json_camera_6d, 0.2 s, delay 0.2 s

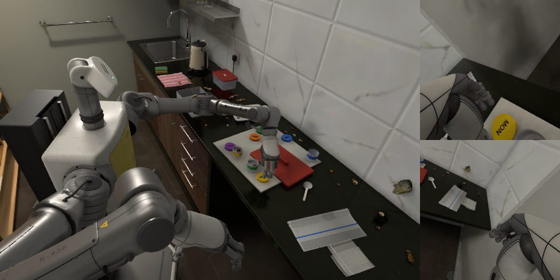R -10 243 565, -4 79 61, 100 3 3, 104, tips 9 -10 133, 25 112 135, 6 113 135, -11 113 131. L 235 125 1141, -3 80 59, -10 -59 80, 62, tips 12 -12 134, 26 -90 135, 7 -90 135, -11 -43 71. Base. Camera 855, 4 -79 -61
{"right": {"position": [-0.010, 0.243, 0.565], "rotation": [-0.004, -0.615, 0.788, 0.999, 0.027, 0.027], "gripper": 0.104, "thumb": [0.009, -0.010, 0.133], "index": [0.025, 0.112, 0.135], "middle": [0.006, 0.113, 0.135], "ring": [-0.011, 0.113, 0.131]}, "left": {"position": [0.235, 0.125, 1.141], "rotation": [-0.995, 0.031, -0.096, -0.096, -0.593, 0.799], "gripper": 0.062, "thumb": [0.012, -0.012, 0.134], "index": [0.026, -0.090, 0.135], "middle": [0.007, -0.090, 0.135], "ring": [-0.011, -0.043, 0.071]}, "base": [0.000, 0.000, 0.000]}

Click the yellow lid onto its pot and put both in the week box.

{"right": {"position": [-0.010, 0.243, 0.565], "rotation": [-0.004, -0.615, 0.789, 0.999, 0.029, 0.027], "gripper": 0.104, "thumb": [0.009, -0.010, 0.133], "index": [0.025, 0.112, 0.135], "middle": [0.007, 0.113, 0.135], "ring": [-0.011, 0.113, 0.131]}, "left": {"position": [0.233, 0.154, 1.165], "rotation": [-0.995, 0.032, -0.096, -0.096, -0.592, 0.800], "gripper": 0.061, "thumb": [0.012, -0.013, 0.134], "index": [0.026, -0.089, 0.135], "middle": [0.007, -0.089, 0.135], "ring": [-0.011, -0.043, 0.071]}, "base": [0.000, 0.000, 0.000]}
